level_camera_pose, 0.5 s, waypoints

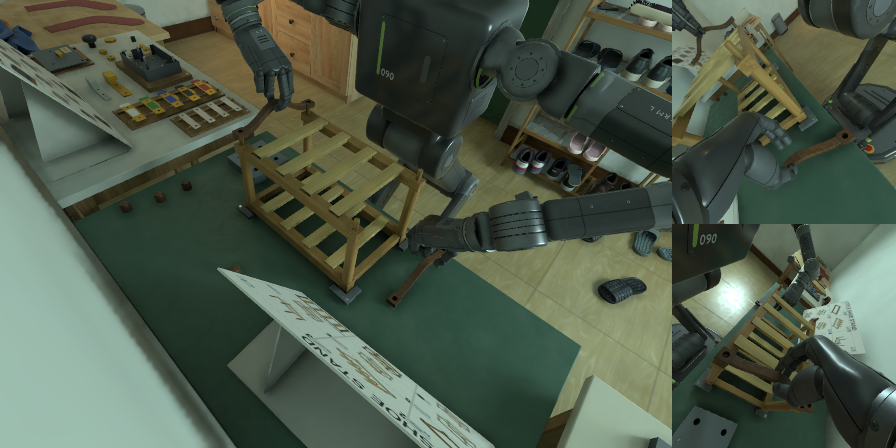R -100 375 661, -1 100 -1, 71 0 -70, 12, tips 15 33 125, 23 60 125, 6 60 126, -10 43 56, -22 42 51. L 229 557 413, 0 100 0, 71 0 -70, 29, tips 15 -25 124, 24 -69 126, 6 -69 125, -10 -40 66, -21 -39 60. Base. Camera 635, 5 75 66, 100 -7 0
R475594415499600499571500430012t500500500i500500500m500500500r500500500l500500500 L557639353500600500571500430029t500500500i500500500m500500500r500500500l500500500 B500500500

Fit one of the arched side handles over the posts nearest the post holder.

R475598415498600499572501431000t501509498i500496499m500495498 Li500499500m500499500r499500500
